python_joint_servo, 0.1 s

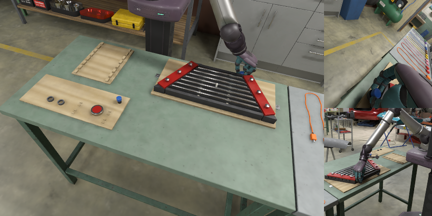R joints -51 55 11 88 -122 -22 79, 277 536 900, 0 1 -100, -26 97 1, 12, tips 16 32 124, 25 58 125, 6 60 125, -10 43 56, -22 41 51. Torso joints 761. Base. Camera 1105 404 1525, -61 -18 -77, -33 94 4
arm.servo_j([-0.892, 0.952, 0.188, 1.534, -2.127, -0.391, 1.372])
arm.gripper.move(0.012)
arm.move_thumb(0.016, 0.032, 0.124)
arm.move_index(0.025, 0.058, 0.125)
arm.move_middle(0.006, 0.060, 0.125)
arm.move_ring(-0.010, 0.043, 0.056)
arm.move_little(-0.022, 0.041, 0.051)
torso.move(0.761)
base.move(0.000, 0.000, 0.000)

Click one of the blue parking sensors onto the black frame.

arm.servo_j([-0.892, 0.953, 0.188, 1.533, -2.127, -0.391, 1.371])
arm.gripper.move(0.019)
arm.move_thumb(0.016, 0.028, 0.124)
arm.move_index(0.025, 0.062, 0.125)
arm.move_middle(0.006, 0.064, 0.125)
arm.move_ring(-0.010, 0.042, 0.056)
arm.move_little(-0.021, 0.041, 0.052)
